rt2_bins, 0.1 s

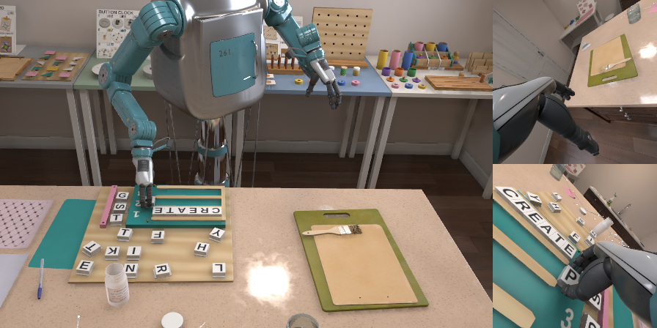R 197 -423 42, 1 0 -100, 79 -61 1, 33, tips 15 23 124, 22 70 125, 4 71 126. L 368 180 290, 0 0 -100, -100 0 0, 96, tips 15 12 123, 21 -106 124, 4 -106 125. Base. Camera 1261 -1027 960, -60 59 -54, 67 74 5

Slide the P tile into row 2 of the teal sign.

0 129 129 128 128 128 128 163 128 127 128 128 129 128 128 129 128 128 128 128 128 128 128 0 128 128 128 128 128 128 128 128 128 128 128 128
